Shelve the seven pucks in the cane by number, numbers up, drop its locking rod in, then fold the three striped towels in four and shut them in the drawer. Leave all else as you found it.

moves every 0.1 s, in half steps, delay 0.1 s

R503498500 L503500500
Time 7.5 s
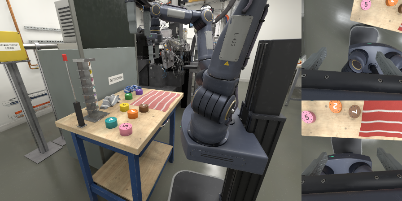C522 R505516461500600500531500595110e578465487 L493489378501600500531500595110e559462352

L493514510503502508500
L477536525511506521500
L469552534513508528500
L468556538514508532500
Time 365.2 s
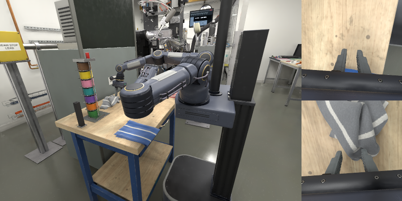C522 R429595525485598485413494548042e515520533 L491584447486595529586526457021e489536354

hold
R504498501500500500460
hold
hold
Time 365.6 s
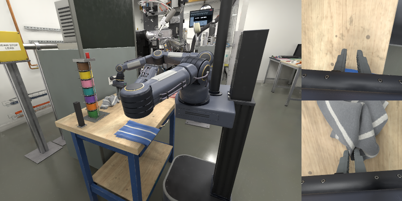C522 R430595525484598485413494548002e515519534 L491584447486595529586526457021e489536354

hold
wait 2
R514468505501500501500e514472523 L499488501507500495503
R524436509504500504500e524438541 L494480503514500491506
R530422511507500504500e530428538 L493476502515500489500
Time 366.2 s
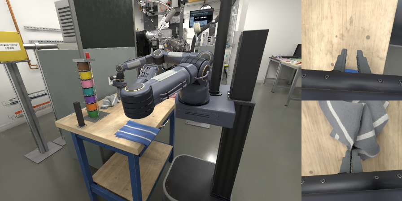C522 R430593525484598485413493548002e516517536 L490583447487594530587525457021e490536352

R532424510506500503500 L493476502516498488500
R529428510506498503500 L493476502516498488500
R529426510506498503500 L492476503516500488505
R531428507506500503500 L493476502515500489500
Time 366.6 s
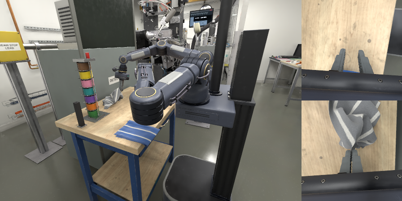C522 R436577528481598490413488547002e523501543 L488578448495591542589522461027e497538347

R533428506507500504500 L493478502515500489500
R533428506506500505500 L492478503516500488500e518524495
R534428504506500505500 L492478506516500488505e514524497
R536428503506500505500 L490480507514498488500e508524500
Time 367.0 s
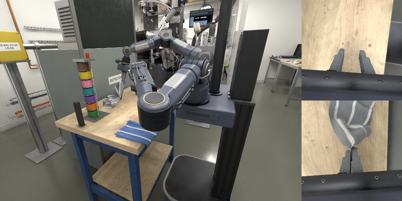C522 R444559529477597496413482546002e534484546 L486572448505584554591518464037e503543344

R535428500506500505500 L490480507514498488500
R535428500506500505500 L489480509516500488500
R537430498507500507500 L489482509516500488504
R538430497507502507500 L491484510515502489500
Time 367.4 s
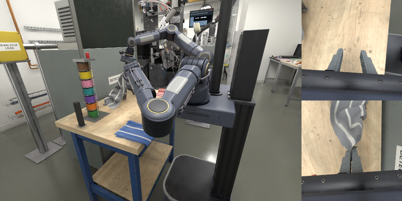C522 R450545529474596500414477546002e541475547 L484569450511578562593514466037e504547344

R538430497507502507500 L491486510515504489500
R538430497507500507500 L492488512515504489500
R540432498507500507500 L492488512517504491500
R540432498505502507500e547470497 L491488513517504491500
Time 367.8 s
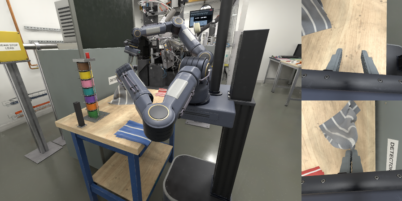C522 R459528528468594506416468544002e555462544 L481566452520568571593510465041e505553346

R539428495506502508500 L489488515515504489503
R541430497507500507500 L489490515515504489500
R539432493507500507500 L488490513517504491504e495532520
R543432491507502507500 L488490516518504489500e494534524
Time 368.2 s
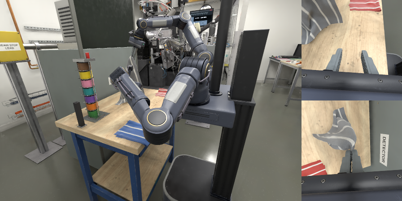C522 R467514527463592511418462543002e566455542 L478563455527557578593507463042e503559350

R542434490507502507500 L488492516515504489500e492528523
R543432488507500507500 L488492516515504489500
R545434484506500508500 L488490516515504489500
R546438482507500510500 L489490515515504489500
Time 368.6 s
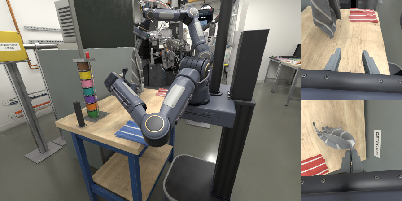C522 R476499525458589516421455541002e577450539 L475562458534544583592504461045e502565355

R546436482509500508500 L488492516515504489503
R546438482507500507500 L488492516515504489500
R546438480507500510500 L486492515517504491505e490514520
R547440478507500510500 L486490515517504491500e489510517
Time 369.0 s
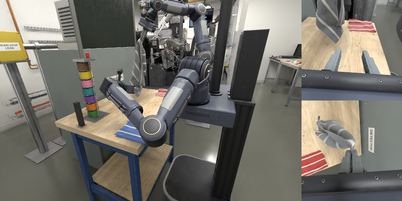C522 R484487521453586521424449539002e585447535 L472560461539533586591501458045e500568359

R543444480507500507500 L489490515514504491500e488504513
R528464487504500504500 L495494509508502494500e490498507
hold
hold
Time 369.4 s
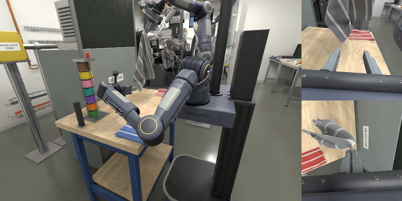C522 R492476517449582525427443536002e593445532 L469559464543521588590500456050e498569361

L501498501500500500500
hold
R504498501 L503498500
hold
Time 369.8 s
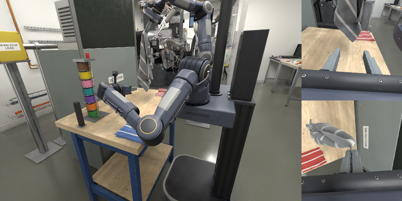C522 R492476517449582525426443536002e593445532 L469559464543521588590500456050e498569361

hold
hold
hold
hold
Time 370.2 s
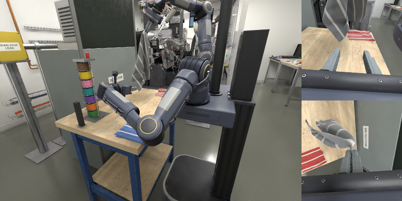C522 R492476517449582525426443536002e593445532 L469559464543521588590500456050e498569361

L503498503
hold
hold
hold
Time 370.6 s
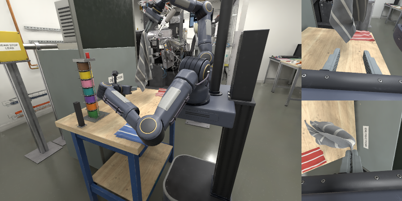C522 R492476517449582525426443536002e593445532 L469559464543521588590500456050e498569361

hold
hold
hold
hold
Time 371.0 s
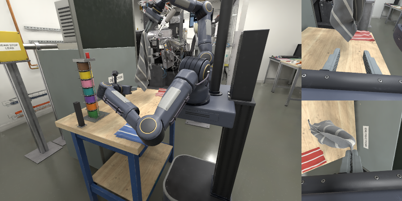C522 R492476517449582525426443536002e593445532 L469559464543521588590500456050e498569361

hold
hold
hold
hold
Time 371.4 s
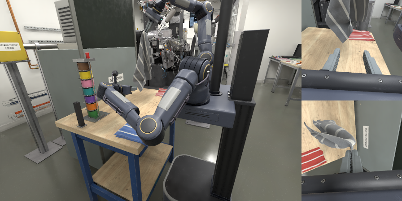C522 R492476517449582525426443536002e593445532 L469559464543521588590500456050e498569361

hold
hold
hold
hold
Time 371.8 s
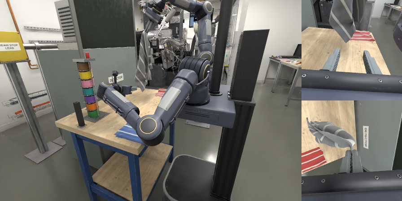C522 R492476517449582525426443536002e593445532 L469559464543521588590500456050e498569361

hold
hold
hold
hold
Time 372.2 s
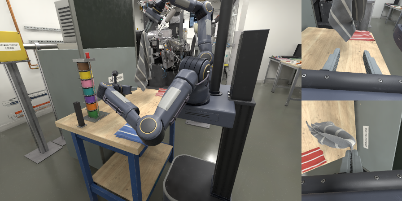C522 R492476517449582525426443536002e593445532 L469559464543521588590500456050e498569361

hold
hold
hold
hold
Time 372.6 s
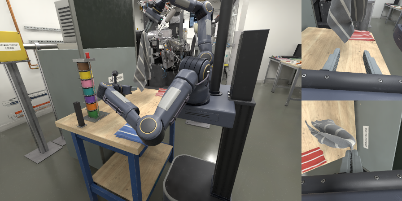C522 R492476517449582525426443536002e593445532 L469559464543521588590500456050e498569361

hold
hold
hold
hold
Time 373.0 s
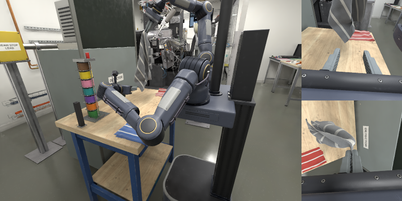C522 R492476517449582525426443536002e593445532 L469559464543521588590500456050e498569361

hold
hold
hold
hold
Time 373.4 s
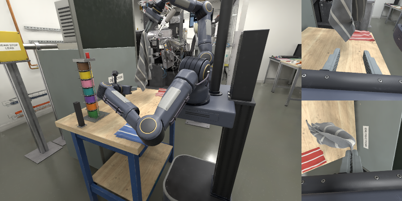C522 R492476517449582525426443536002e593445532 L469559464543521588590500456050e498569361

hold
hold
hold
hold
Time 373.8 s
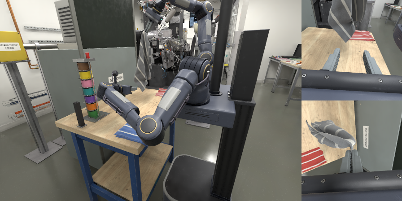C522 R492476517449582525426443536002e593445532 L469559464543521588590500456050e498569361

hold
hold
hold
hold
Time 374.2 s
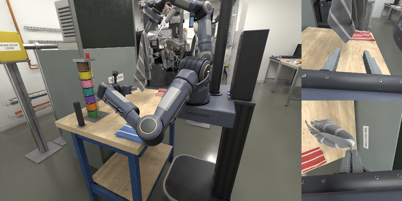C522 R492476517449582525426443536002e593445532 L469559464543521588590500456050e498569361

hold
hold
hold
hold
